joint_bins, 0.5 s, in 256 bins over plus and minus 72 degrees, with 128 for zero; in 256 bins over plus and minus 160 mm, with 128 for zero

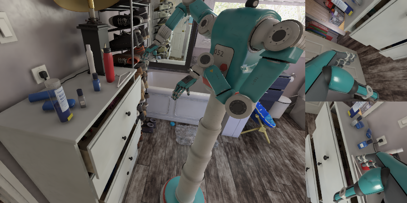R joints 20 120 -57 129 52 -16 56, 235 -322 410, 0 0 -100, 100 0 0, 63, tips 10 -8 81, 14 69 82, 3 70 83, -8 70 80, -19 69 68. L joints 14 5 -68 129 -22 -113 58, 205 -35 348, 0 0 -100, -100 0 0, 63, tips 10 8 81, 14 -69 82, 3 -70 83, -8 -70 80, -19 -69 68. Torso joints 678. Camera 528 393 649, -34 -76 -55, -92 38 5

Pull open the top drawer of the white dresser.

130 128 127 128 128 128 127 255 128 128 128 128 128 128 128 128 128 128 128 128 128 128 128 128 128 128 128 127 129 128 255 128 128 128 128 128 128 128 128 128 128 128 128 128 128 128 93
